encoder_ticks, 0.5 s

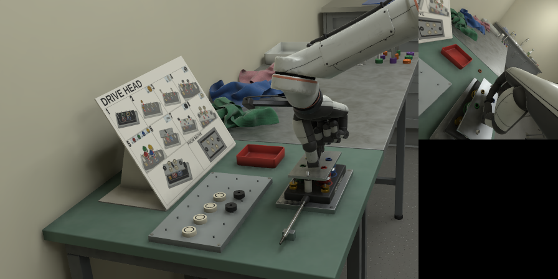R joints 28 1 118 -68 78 74, 389 -342 71, -13 -4 -99, -25 -96 7, 0, tips 24 51 154, 26 80 157, 9 64 89, -14 61 80, -31 59 73. Torso joints 357. Base. Camera 444 875 599, 15 -93 -35, -99 -12 -9
2364,2054,3385,1270,2935,2893,0,24,51,154,26,80,157,9,64,89,-14,61,80,-31,59,73,357,0,0,2048

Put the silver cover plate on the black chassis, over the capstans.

2363,2053,3388,1269,2934,2895,0,24,51,154,26,80,156,9,64,89,-15,60,80,-30,59,73,357,0,0,2048
